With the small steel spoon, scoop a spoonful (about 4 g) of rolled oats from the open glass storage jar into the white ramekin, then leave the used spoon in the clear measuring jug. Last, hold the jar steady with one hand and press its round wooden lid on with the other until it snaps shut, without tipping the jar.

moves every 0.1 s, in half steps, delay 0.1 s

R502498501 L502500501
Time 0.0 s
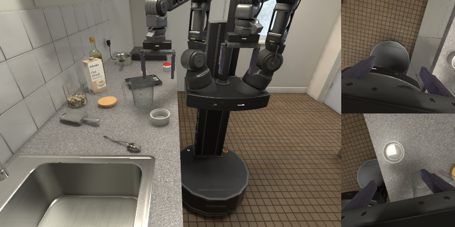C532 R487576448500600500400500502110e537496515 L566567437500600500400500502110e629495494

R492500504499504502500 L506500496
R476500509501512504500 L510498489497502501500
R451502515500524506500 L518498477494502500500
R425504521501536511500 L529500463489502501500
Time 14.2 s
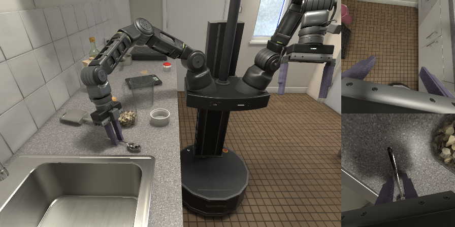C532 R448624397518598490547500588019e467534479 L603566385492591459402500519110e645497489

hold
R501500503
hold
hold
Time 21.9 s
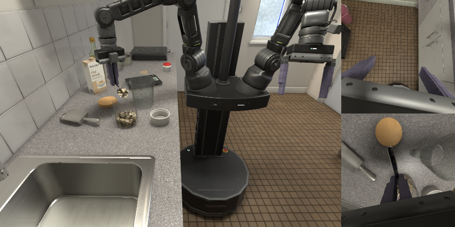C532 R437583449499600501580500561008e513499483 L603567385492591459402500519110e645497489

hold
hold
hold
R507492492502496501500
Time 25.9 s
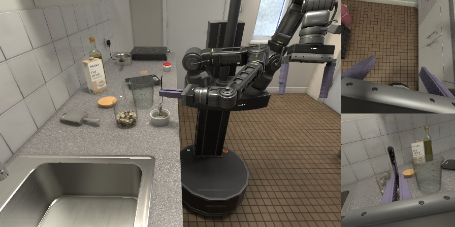C532 R489586433406509534534500594008e602559475 L603567385492591459402500519110e645496489

hold
R497500501
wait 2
R497498501
hold
R497496503
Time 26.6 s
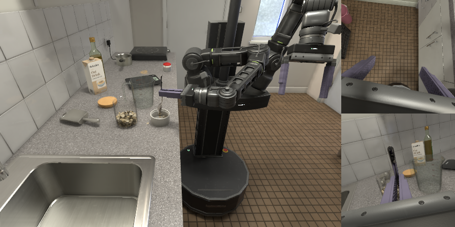C532 R489586433406508534534500594008e602559475 L603567385492591459402500519110e645496489

R490480505499500496500
R479460506496502488500
R454438510491504476500
R430422514487506468500
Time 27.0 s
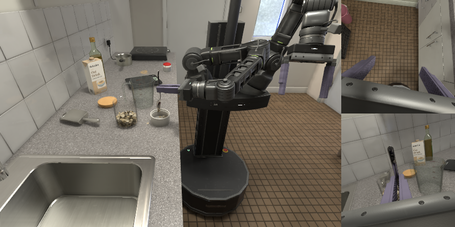C532 R484578434408519535536500593008e599548474 L603567385492591459402500519110e645496489

R408428517486506466500
R393442517486506466500
R382458517484506465500
R379474516484506467500
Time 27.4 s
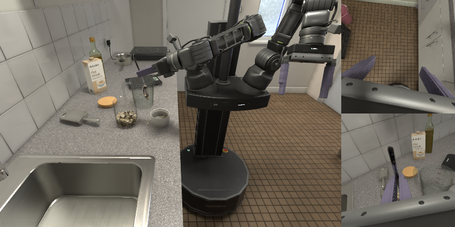C532 R461565437420548536541500591008e580523467 L603567385492591459402500519110e645496489

R378496518484504467500
R385514516485504470500e366434484
R412534510491504484500e403468480
R447550501497502501500
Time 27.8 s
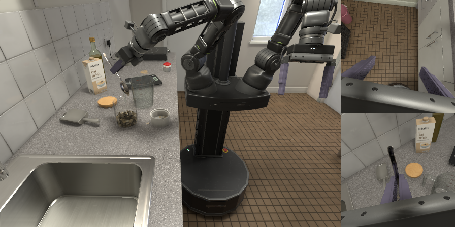C532 R435569441433566534545500589008e553509462 L603566385492591459402500519110e645497489

R488560492508500520500
R515564488515498530500
R525564489516498533500
R520560492514500528500
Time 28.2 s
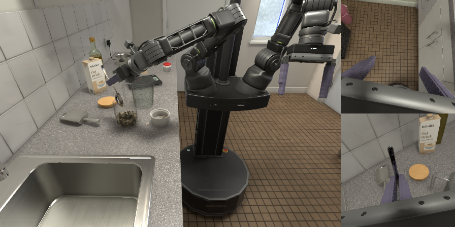C532 R437582438422549539545500589008e562525449 L603567384492591459402500519110e645497489

R514552496510500520500
R509544497506500513500
R511536499501500503500
R512528496496500492500
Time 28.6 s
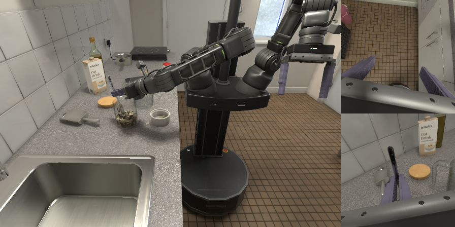C532 R439592437418539542545500589008e568538443 L603567385492591459402500519110e645497489

R512522496492500487500
R512518496491500482500
R509514497490500480500
R508514496488500479500
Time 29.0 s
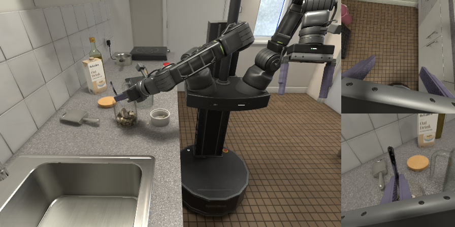C532 R442596436424553538545500589008e564530445 L603567385492591459402500519110e645497489

R507514498489500477500
R506512500489500477500
R506506500490500480500
R504500499491500482500
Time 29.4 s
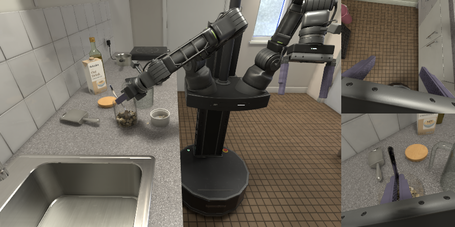C532 R443599435433566534545500589008e556520450 L603567385492591459402500519110e645497489

R501492503491500482500
R497488503491500482500
R494486506491500482500
R489484509489500482500
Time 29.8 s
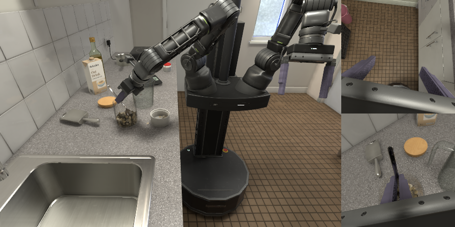C532 R442596436444577529545500589008e548512456 L603567385492591459402500519110e645497489

R487484508488500479500
R486484510487500477500
R482488511486500472500
R479494512484500467500
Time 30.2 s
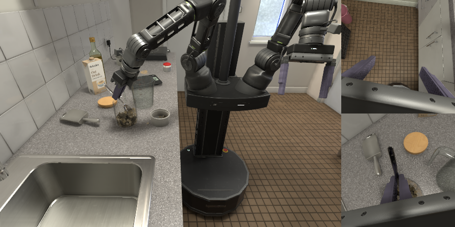C532 R439594437457588522545500589008e534503465 L603567385492591459402500519110e645497489

R478498514481500462500
R478498514480500459500
R479492512481500464500
R482482511483500469500
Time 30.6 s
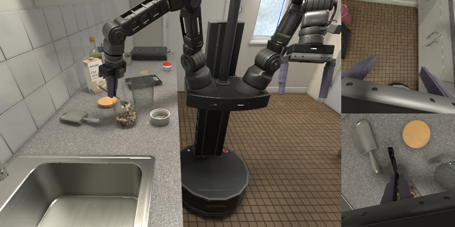C532 R433593440488599507545500589008e513500477 L603566385492591459402500519110e645497489

R488466511488500479500
R490454509494500487500
R496458505496500492500
R499470504
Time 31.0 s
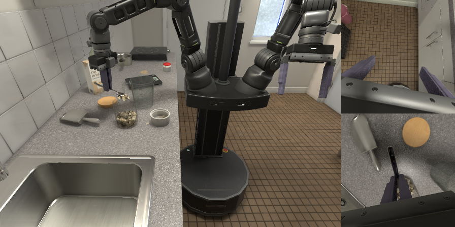C532 R431585441497600502545500589008e505501482 L603566385492591459402500519110e645497489

R501484503
R501494503
hold
hold
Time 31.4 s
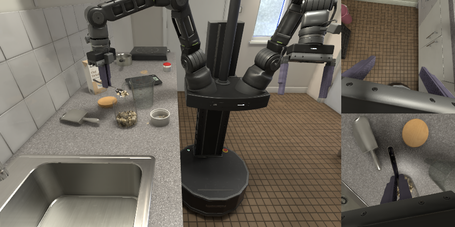C532 R431583441497600502545500589008e505501483 L603567385492591459402500519110e645497489

hold
hold
R504498501
R506498502
hold
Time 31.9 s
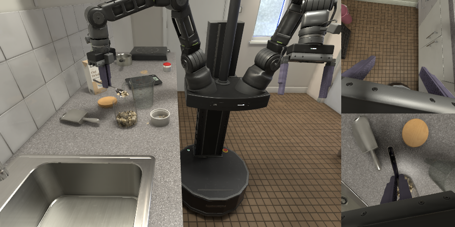C532 R431584441497600502545500589008e505501483 L603567385492591459402500519110e645497489

hold
hold
R508490494501500503500
R516482484503500505500
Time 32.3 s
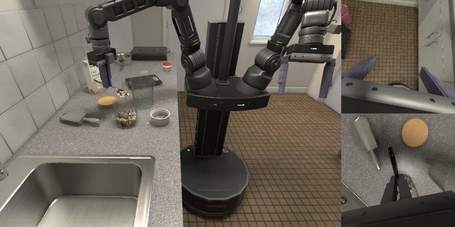C532 R432583441496600502545500589008e506501483 L603566385492591459402500519110e645497489

R530474472505500510500
R544470464508498515500
R560472467509498518500
R569480477511498518500
